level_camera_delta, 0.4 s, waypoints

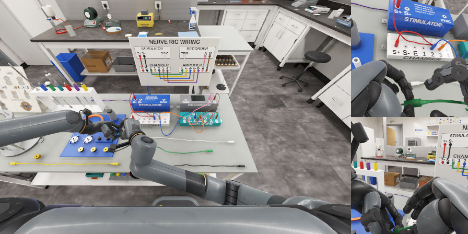R -245 485 298, -64 74 19, -5 -29 96, 27, tips 17 25 123, 25 69 125, 6 69 125, -13 40 66. L -273 533 296, 73 59 -33, 6 -55 -84, 0, tips 17 -33 108, 25 -54 109, 6 -45 64, -14 -42 56. Base. Head 0 52. Camera 664, 0 79 62, 100 0 0

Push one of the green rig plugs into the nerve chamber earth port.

R491517496500500500501t499500500i500500500m500501500r500501499 L500500500500500500501t503490496i499510493m500500501r500501501 B500500500
